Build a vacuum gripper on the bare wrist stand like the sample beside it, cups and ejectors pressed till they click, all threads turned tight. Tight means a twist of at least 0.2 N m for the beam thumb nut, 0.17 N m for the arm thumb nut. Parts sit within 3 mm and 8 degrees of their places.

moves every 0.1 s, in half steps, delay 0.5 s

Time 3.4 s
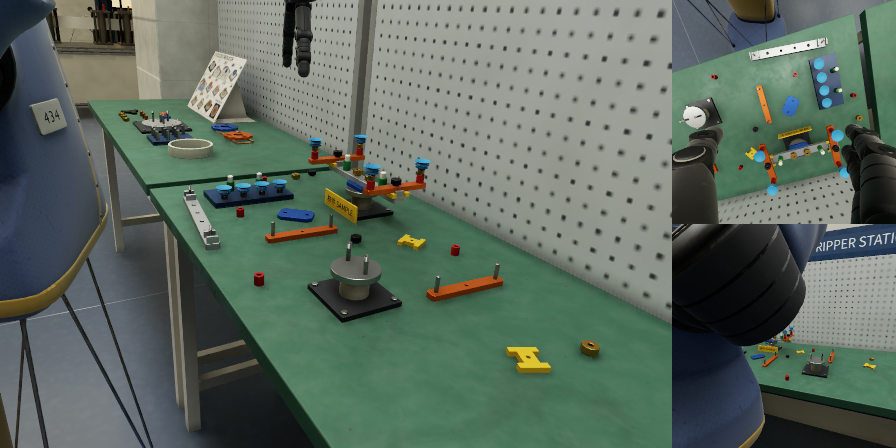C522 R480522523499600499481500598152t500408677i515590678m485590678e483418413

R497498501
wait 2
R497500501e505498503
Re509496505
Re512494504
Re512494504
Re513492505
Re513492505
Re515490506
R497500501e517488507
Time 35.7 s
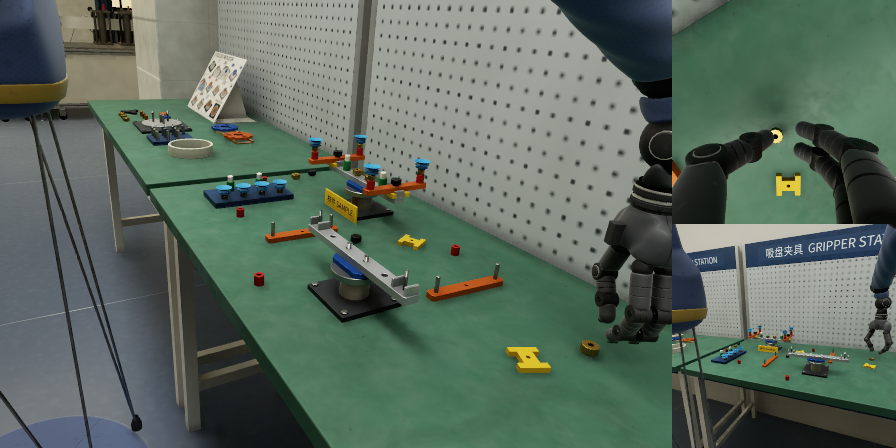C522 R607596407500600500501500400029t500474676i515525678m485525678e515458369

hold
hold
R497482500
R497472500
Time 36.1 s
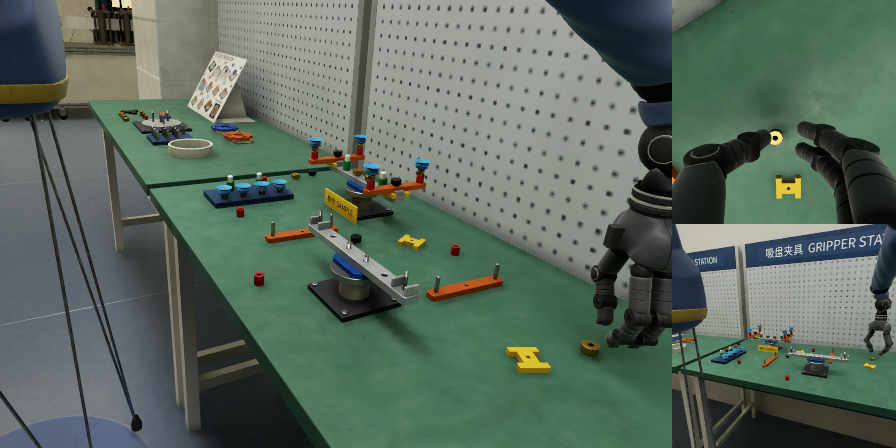C522 R607597407500600500501500400031t500472676i515526678m485526678e515458370

R496476501
R496490501
R497504500
R499512501
R499512501499500499500
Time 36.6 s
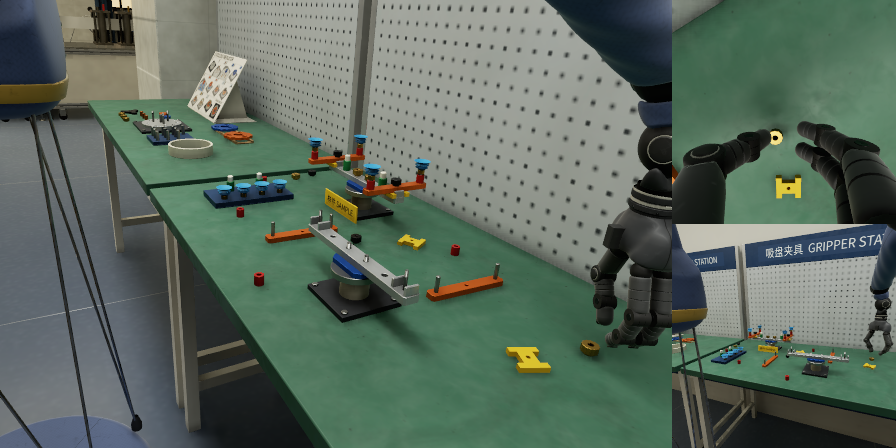C522 R607596407500600500501500400031t500472676i515526678m485526678e515458369

R497506500
R494500500
R494498500
hold
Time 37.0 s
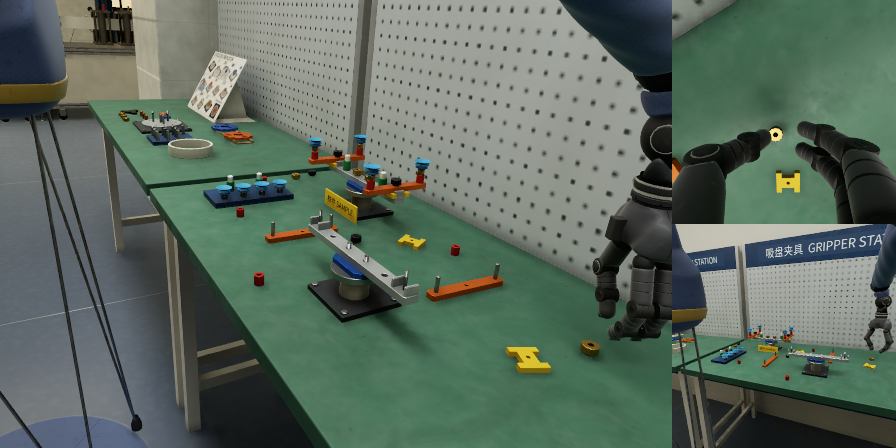C522 R607594407500600500501500400031t500472676i515526678m485526678e515457369

hold
hold
R497484500
R497472500
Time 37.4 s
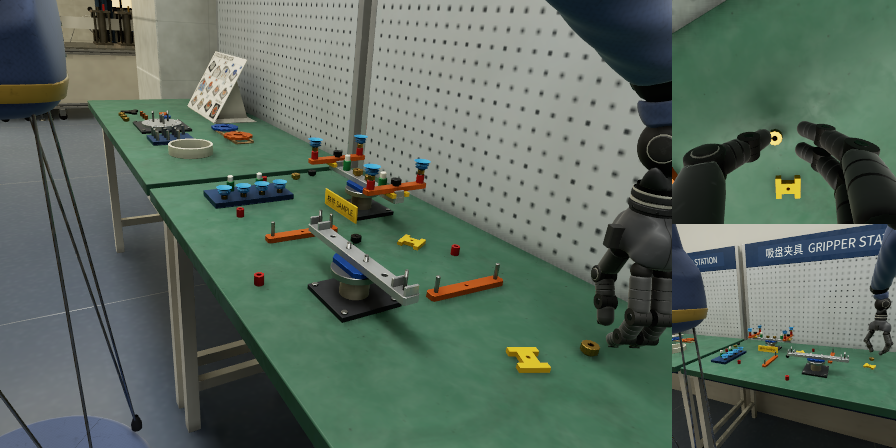C522 R607596407500600500501500400031t500472676i515526678m485526678e515458369

R499476501
R497490503
R497506503
R499514501
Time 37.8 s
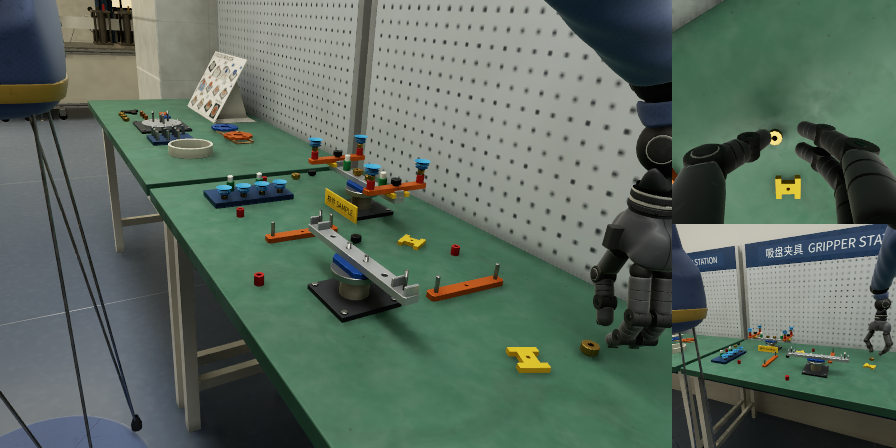C522 R607596407500600500501500400031t500472676i515526678m485526678e515458369

R497512500
R497504500
R496500501
R496498501
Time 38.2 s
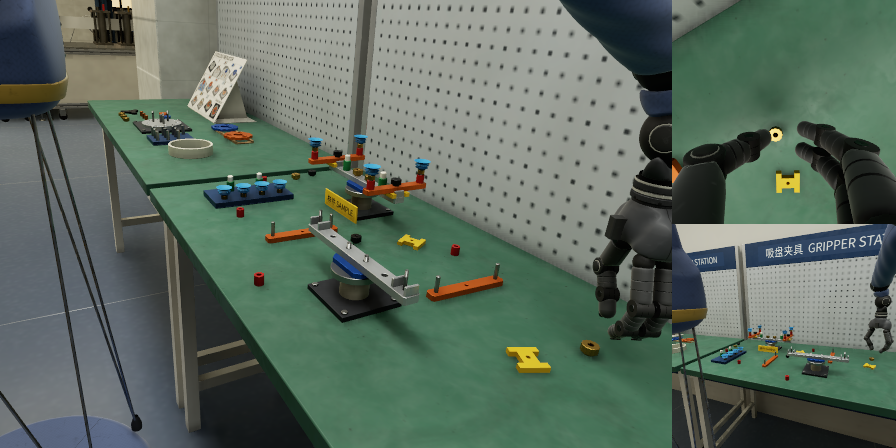C522 R607593407500600500501500400031t500472676i515526678m485526678e515457368

hold
hold
R497484500
R496474498
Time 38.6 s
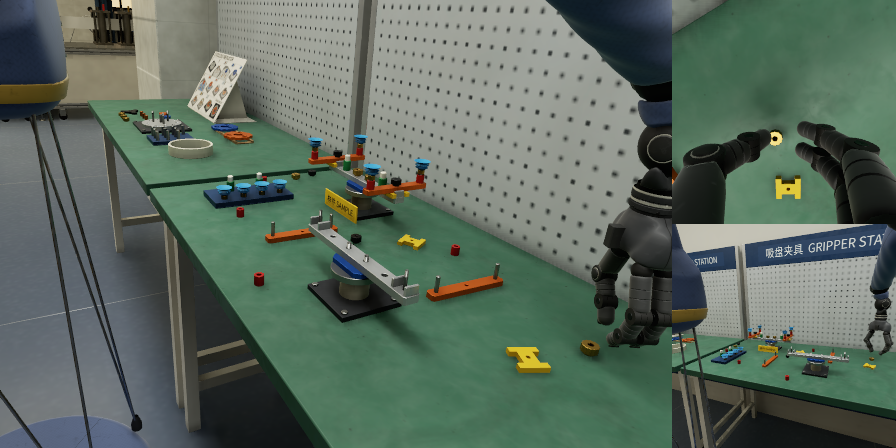C522 R607596407500600500501500400031t500472676i515526678m485526678e515458370

R494478500
hold
R497504500
R499512501
R499512501
